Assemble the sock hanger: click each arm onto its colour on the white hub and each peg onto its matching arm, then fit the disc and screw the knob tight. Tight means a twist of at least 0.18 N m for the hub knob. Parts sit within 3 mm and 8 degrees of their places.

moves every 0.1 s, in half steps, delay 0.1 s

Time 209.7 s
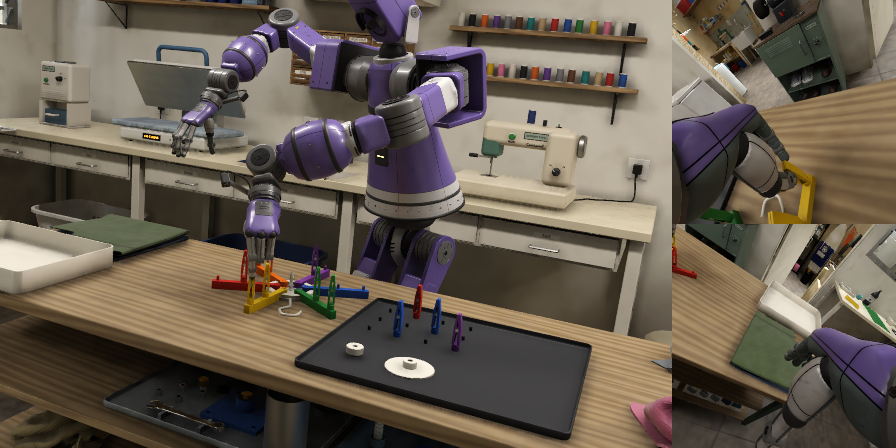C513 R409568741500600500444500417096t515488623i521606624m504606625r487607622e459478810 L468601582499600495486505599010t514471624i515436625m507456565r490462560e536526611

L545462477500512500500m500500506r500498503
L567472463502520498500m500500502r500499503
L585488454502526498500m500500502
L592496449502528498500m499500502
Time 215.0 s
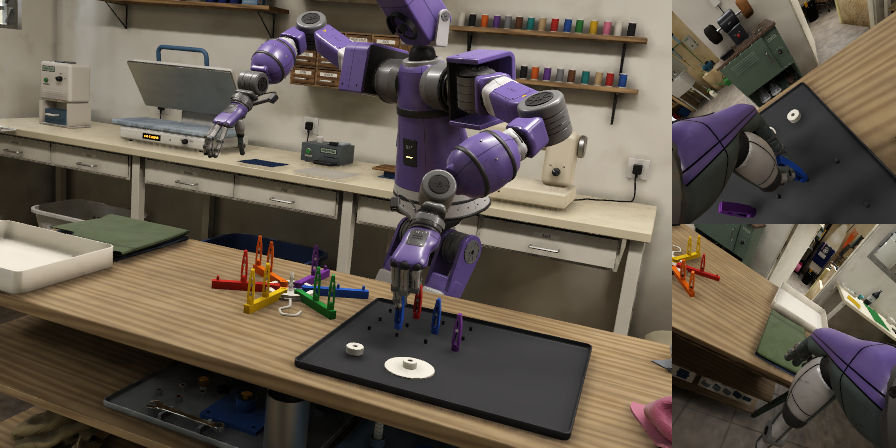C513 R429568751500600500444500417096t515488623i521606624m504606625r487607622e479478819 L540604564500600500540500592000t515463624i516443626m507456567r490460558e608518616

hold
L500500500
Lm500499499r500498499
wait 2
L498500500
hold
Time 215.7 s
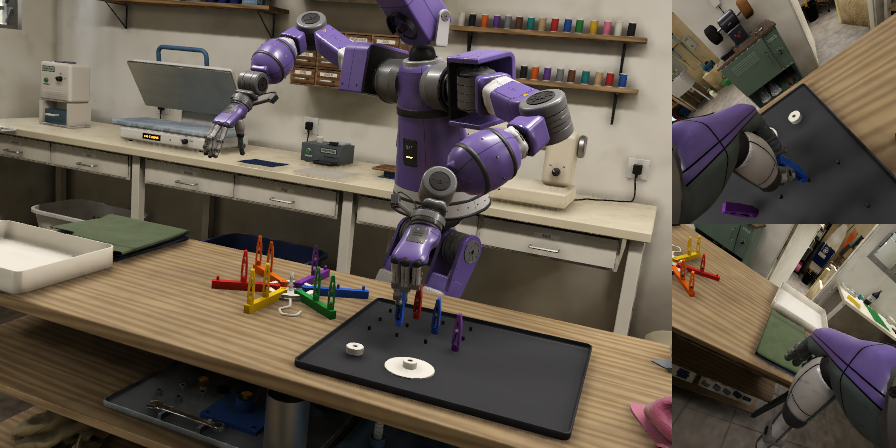C513 R429568751500600500444500417096t515488623i521606624m504606625r487607622e479478819 L540604564500600500540500592000t515463624i516443626m507455563r490457556e608518616

hold
hold
Lr500503501
hold
Lr500503502
Lr500503502
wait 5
L497482508500498500500
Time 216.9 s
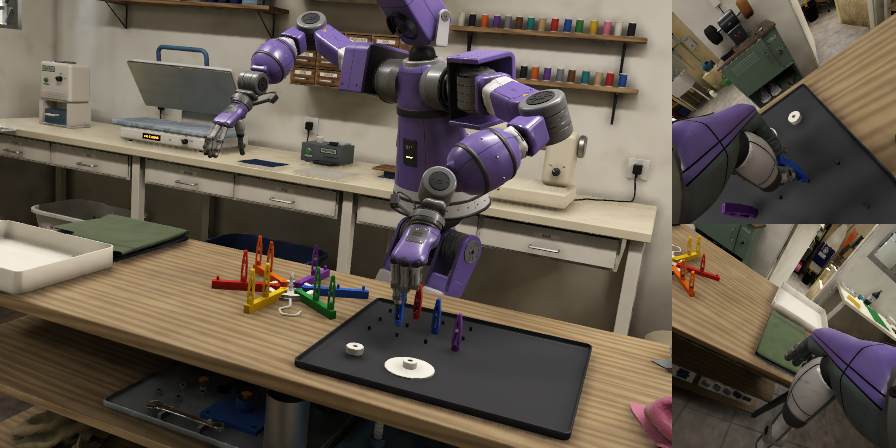C513 R429568751500600500444500417096t515488623i521606624m504606625r487607622e479478819 L539604564500600500540500592000t515463624i516443626m507455563r490462559e608518616

L493462517500496500500
L484454536498490502500
L472458558498484500500
L461470574500478500500e479490492
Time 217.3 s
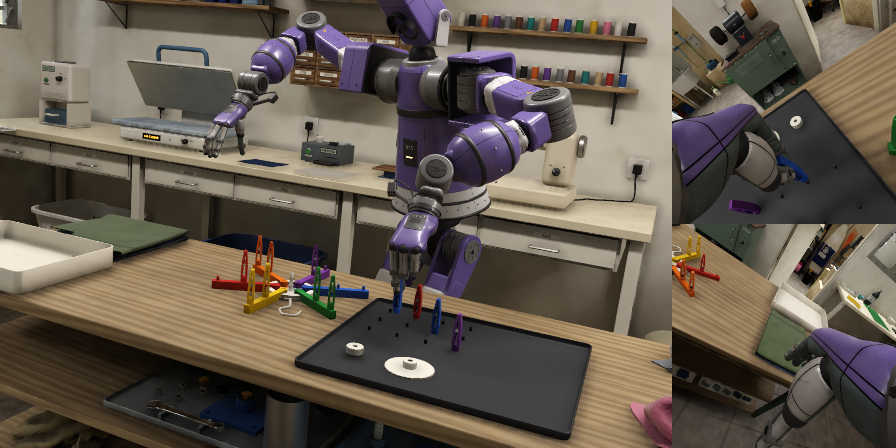C513 R429568750500600500444500417096t515488623i521606624m504606625r487607622e479478819 L537597568499600500537501593000t515463624i516443626m507455563r490462559e611516616

L454484588500474500500
L451494595498474500500
L451500595498474500500
L451500597500472500500
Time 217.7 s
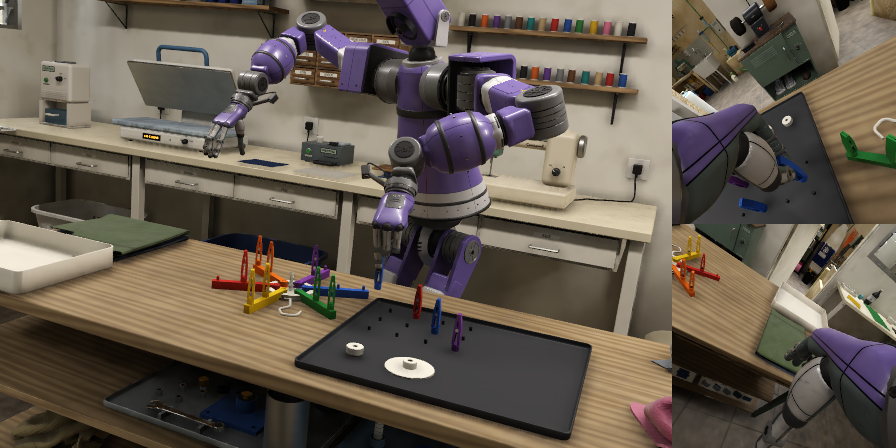C513 R429568751500600500444500417096t515488623i521606624m504606625r487607622e479478819 L528593586499600498520502598000t515463624i516443626m507455563r490462559e604516614

L451502597500472498500e414516493
L454502591500474498500e409516499
L456504588500476498500e410520505
L463514575500480498500e419526510
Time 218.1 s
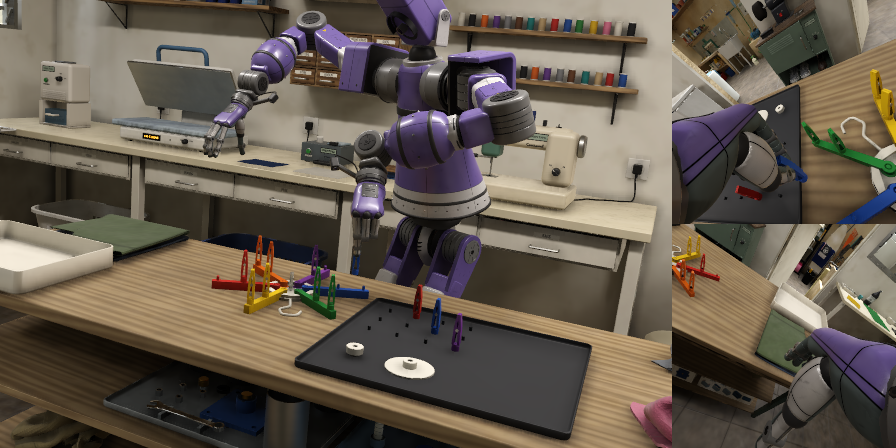C513 R429568750500600500444500417096t515488623i521606624m504606625r487607622e479478819 L518592606499600498499502600000t515463624i516443626m507455563r490462559e587520613

L470524556498484500500e435528513
L484536532e459528511
L494540513e481522507
L499526504502500500500
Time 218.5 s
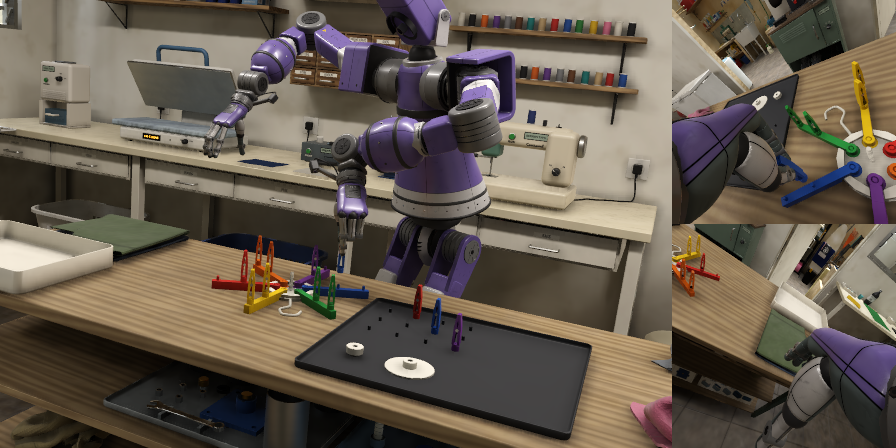C513 R429568751500600500444500417096t515488623i521606624m504606625r487607622e479478819 L512597619500600496488504599000t515463624i516443626m507455563r490462559e573526615

L500508500
hold
hold
L500508500
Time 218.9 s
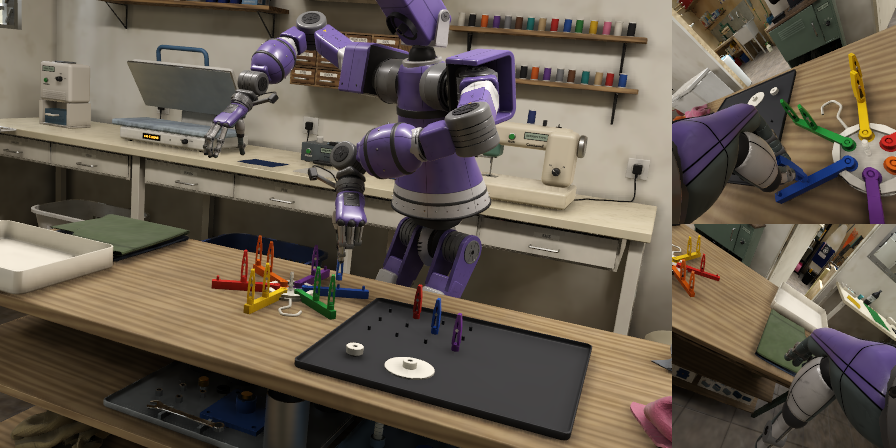C513 R429568751500600500444500417096t515488623i521606624m504606625r487607622e479478819 L512601619500600497487503599000t515463624i516443626m507455563r490462559e572527616

L500514498498500500500
L500514498
L500510500
L500508502
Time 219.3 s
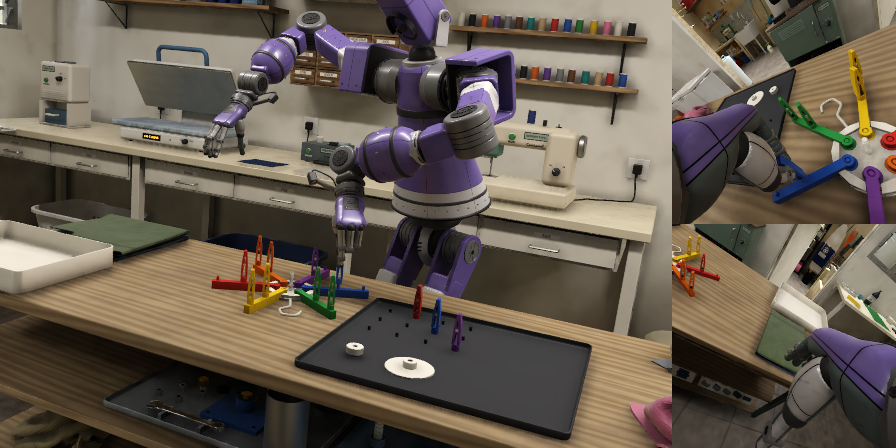C513 R429568751500600500444500417096t515488623i521606624m504606625r487607622e479478819 L512603619500600496487504599000t515463624i516443626m507455563r490462559e571529616

L500508500
L500508500
hold
hold
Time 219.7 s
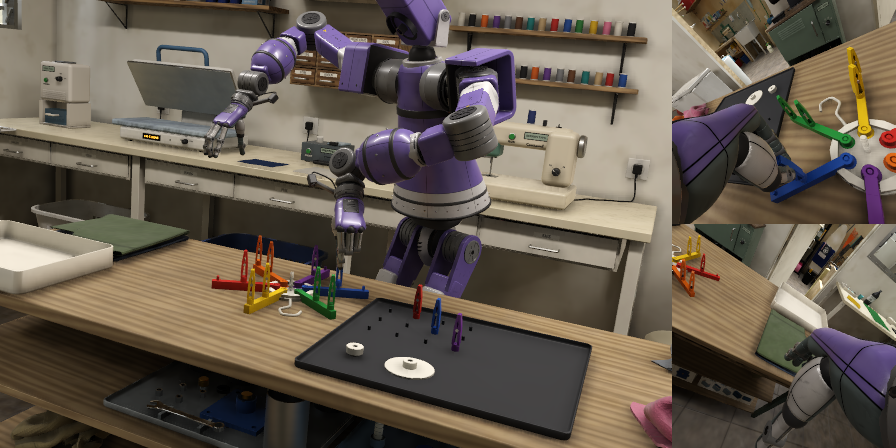C513 R429568751500600500444500417096t515488623i521606624m504606625r487607622e479478819 L511604619500600496487504599000t515463624i516443626m507455563r490462559e571529616

hold
L500508500
L500516500
L502518500
L504520501
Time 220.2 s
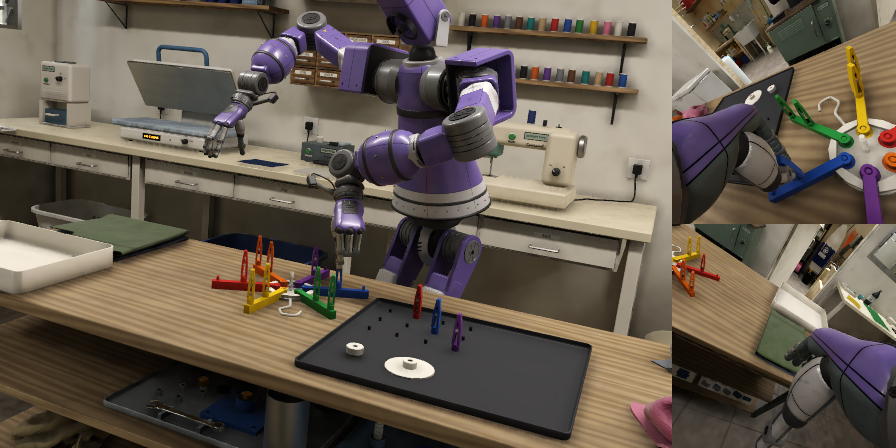C513 R429568751500600500444500417096t515488623i521606624m504606625r487607622e479478819 L511605619500600496487504599000t515463624i516443625m507455563r490462559e571530616

hold
L502514500
hold
hold
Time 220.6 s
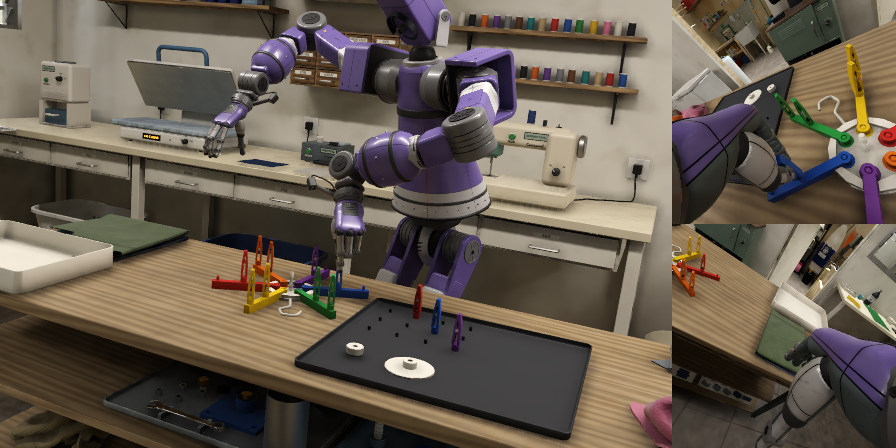C513 R430568751500600500444500417096t515488623i521606624m504606625r487607622e479478819 L511606619500600496487504599000t514463624i516443625m507455563r490462559e571530617

L502508500
L502502500
L502496500
L502490500
hold
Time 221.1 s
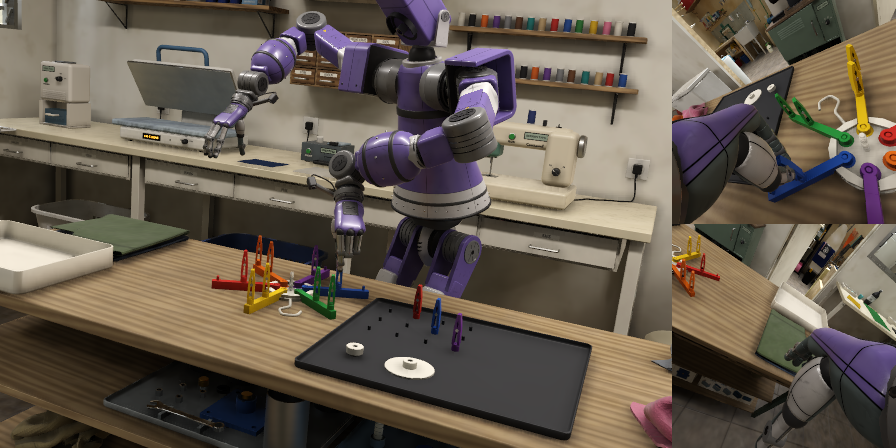C513 R429568750500600500444500417096t515488623i521606624m504606625r487607622e479478819 L511606619500600496487504599000t514463624i516443625m507455563r490462559e571530616

hold
hold
hold
L500504500t503484494i503517493
L500508500t501500500i500501500
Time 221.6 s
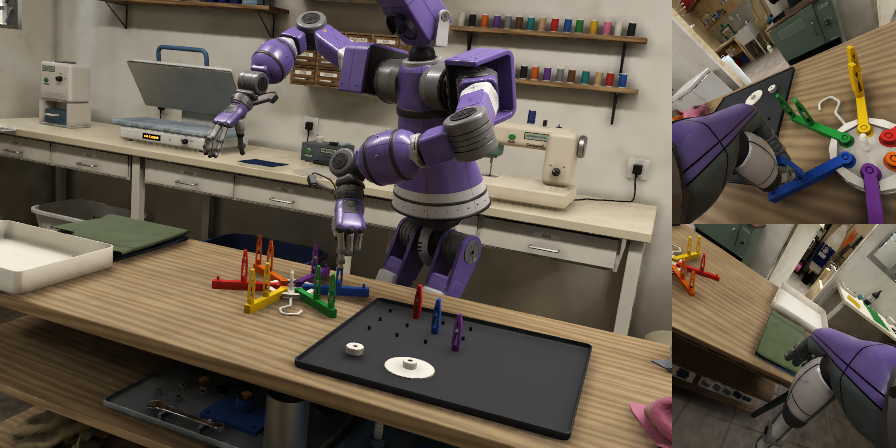C513 R429568750500600500444500417096t515488623i521606624m504606625r487607622e479478819 L512605619500600496487504599000t515463624i516443625m507455563r490462559e571530616

L500506500t500501500i500499500
L500502500t500501500i500499500
L500500500t500501499i500498499
L500494500t500502500i499498500
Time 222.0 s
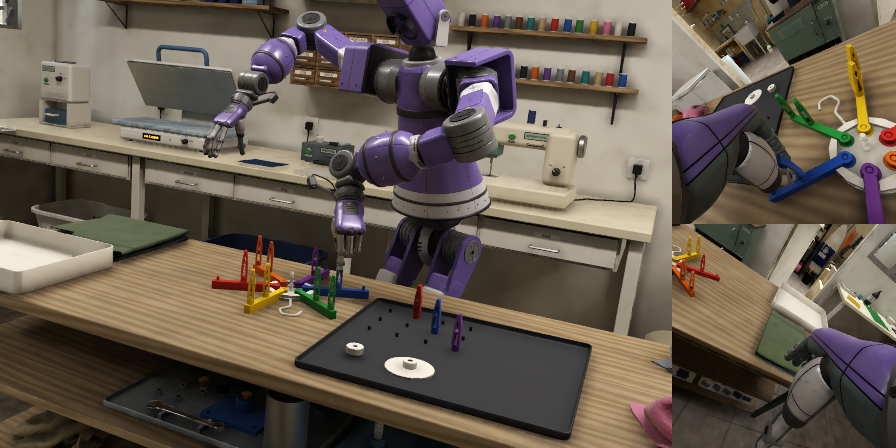C513 R429568751500600500444500417096t515488623i521606624m504606625r487607622e479478819 L512606619500600496487504599003t514466624i516441626m507455563r490462559e571530616

L500476500t500508500i498492500m500502503r500499503
L502458498t500512500i499488500m500501503r500499504e505474493
L505448497500502500500m500501507r500499505e510466492
L510446490500504500500r500499504
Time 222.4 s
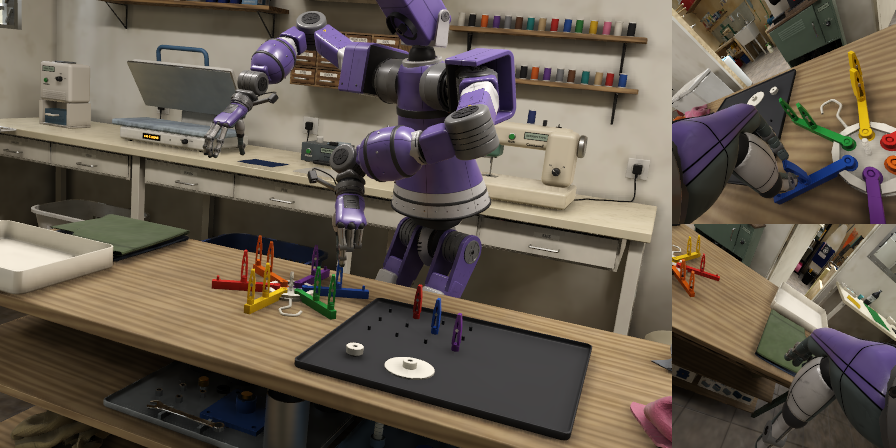C513 R429568750500600500444500417096t515488623i521606624m504606625r487607622e479478819 L512601619500600496488504599013t514473624i515433626m507456565r490461561e572528616

L529462471502510498500i500499500m499500506r500499503
L549478452502516498500m499500504r500499502
L566492434502520500500
L574498423502524500500
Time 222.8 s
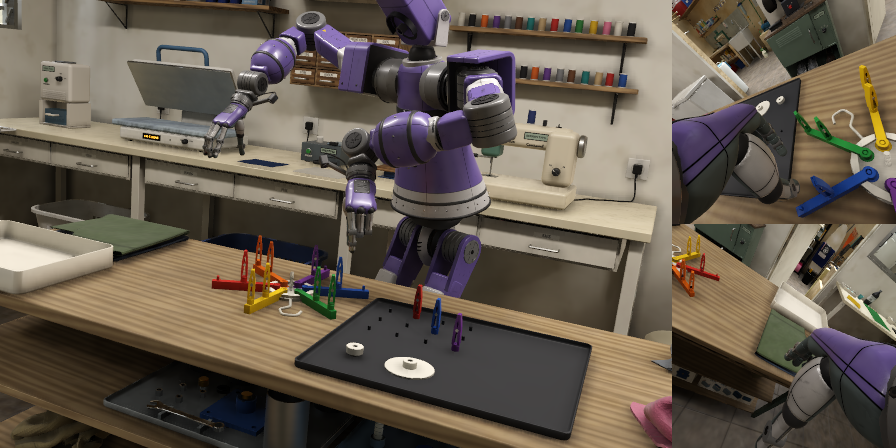C513 R429568751500600500444500417096t515488623i521606624m504606625r487607622e479478819 L518592613501600497495503600021t514478624i515428626m506457573r490460565e583521613

L579500420502526500500m500500501e618472510
L579498420500526500500e614472520
L578500422500526500500e607480529
L578500422502526500500e594482532
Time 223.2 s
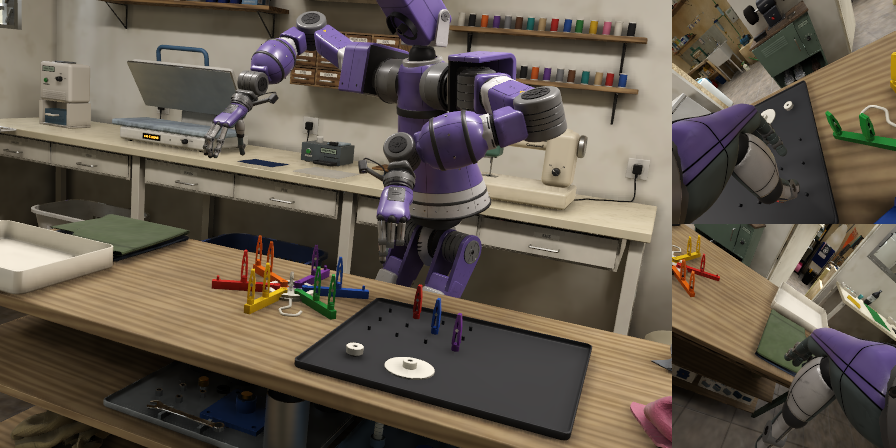C513 R429568750500600500444500417096t515488623i521606624m504606625r487607622e479478819 L534592596500600498513502599021t514479624i515428626m506457574r490460566e608516615

L581502421502524500500
L574502423502524500500
L562510436502520500500
L549522452500516500500
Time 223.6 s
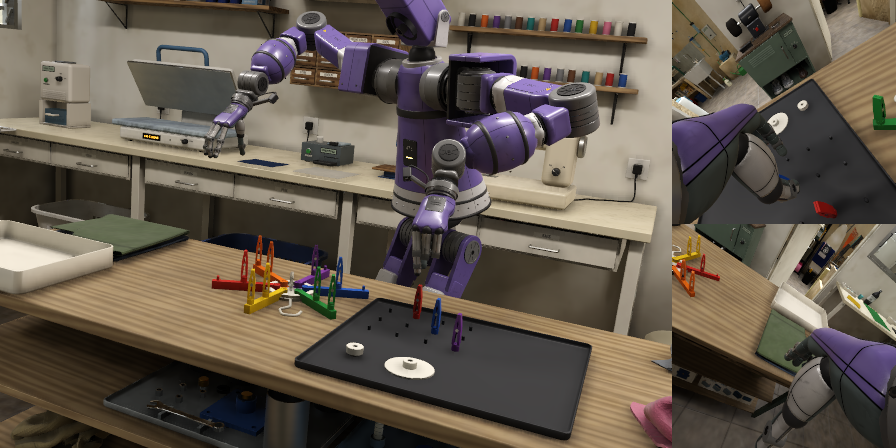C513 R429568751500600500444500417096t515488623i521606624m504606625r487607622e479478819 L551592580500600500532500595021t514479624i515428626m506457574r490460566e625513622

L529534471500510500500
L513540486
L502528498
hold
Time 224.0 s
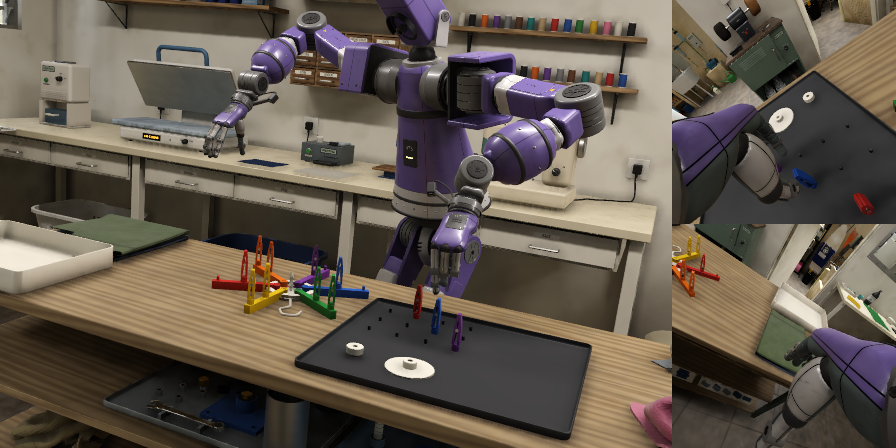C513 R429568751500600500444500417096t515488623i521606624m504606625r487607622e479478819 L558599572500600500539500592021t514479624i515428626m506457574r490460566e627513623

hold
hold
L500516498t501496501i500506500
L498532498498502500500
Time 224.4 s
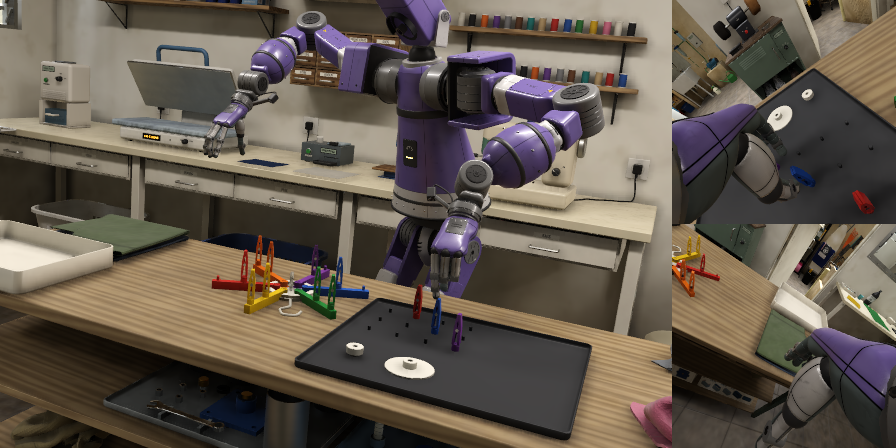C513 R429568751500600500444500417096t515488623i521606624m504606625r487607622e479478819 L558600573500600500539500592021t514479624i515428626m506457574r490460566e627514623

L498536498t501496500i500506500
L500532500t500495500i500506500
L500524500t500495500i500506500
L502516500t500496500i500506500
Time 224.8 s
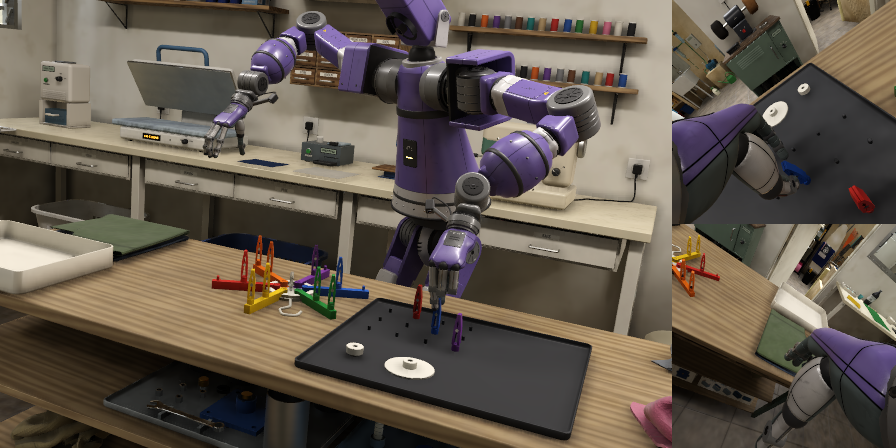C513 R429568750500600500444500417096t515488623i521606624m504606625r487607622e479478819 L558607572500600499540500592013t515474624i515435626m506457574r490460566e624516622

Lt500495500i501506500
L500502500t500495500i501506500
Lt500495500i501506500
hold
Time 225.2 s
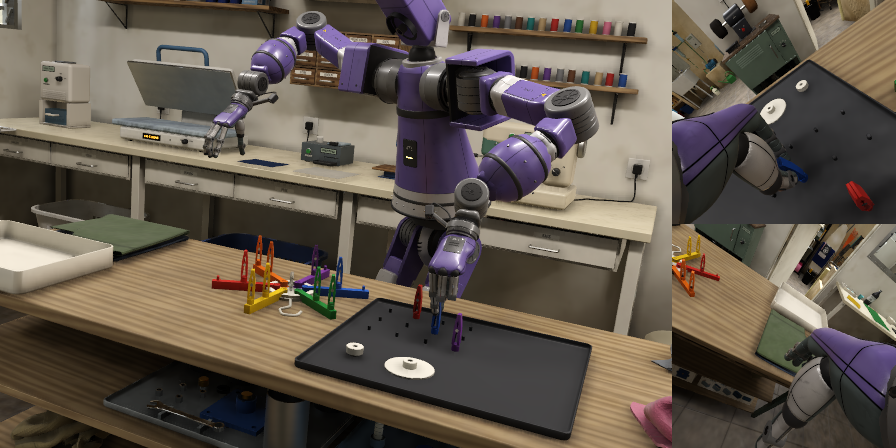C513 R429568751500600500444500417096t515488623i521606624m504606625r487607622e479478819 L558609572500600499540501592003t515468625i516442626m506457574r490460566e623516621

Lt501488496i502513495m500500499r500500499
Lt502477490i504524488m500500497r500500497
Lt504468484i506531482
Lt504468485i506530483m500500497r500500497
